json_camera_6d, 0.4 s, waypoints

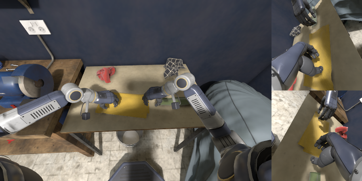R 92 78 624, 1 59 81, -98 -15 12, 36, tips 15 21 124, 21 72 125, 4 72 125, -12 73 122, -28 74 109. L -147 92 631, -2 50 87, -94 28 -18, 36, tips 15 -21 125, 21 -72 125, 4 -72 126, -13 -73 122, -28 -75 109. Base. Head -3 50. Camera 1404, 0 -64 -77
{"right": {"position": [0.092, 0.078, 0.624], "rotation": [-0.191, 0.797, -0.573, -0.981, -0.148, 0.121], "gripper": 0.036, "thumb": [0.015, 0.021, 0.124], "index": [0.021, 0.072, 0.125], "middle": [0.004, 0.072, 0.125], "ring": [-0.012, 0.073, 0.122], "little": [-0.028, 0.074, 0.109]}, "left": {"position": [-0.147, 0.092, 0.631], "rotation": [0.329, 0.822, -0.465, -0.944, 0.278, -0.176], "gripper": 0.036, "thumb": [0.015, -0.021, 0.125], "index": [0.021, -0.072, 0.125], "middle": [0.004, -0.072, 0.126], "ring": [-0.013, -0.073, 0.122], "little": [-0.028, -0.075, 0.109]}, "base": [0.000, 0.000, 0.000], "head": [-0.054, 0.872]}

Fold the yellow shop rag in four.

{"right": {"position": [0.026, 0.126, 0.624], "rotation": [-0.113, 0.844, -0.525, -0.994, -0.091, 0.068], "gripper": 0.036, "thumb": [0.015, 0.021, 0.124], "index": [0.021, 0.072, 0.125], "middle": [0.004, 0.073, 0.125], "ring": [-0.012, 0.073, 0.122], "little": [-0.028, 0.075, 0.109]}, "left": {"position": [-0.199, 0.105, 0.641], "rotation": [-0.094, 0.903, -0.420, -0.993, -0.056, 0.103], "gripper": 0.036, "thumb": [0.015, -0.021, 0.125], "index": [0.021, -0.072, 0.125], "middle": [0.004, -0.072, 0.126], "ring": [-0.013, -0.072, 0.122], "little": [-0.028, -0.075, 0.109]}, "base": [0.000, 0.000, 0.000], "head": [-0.055, 0.871]}
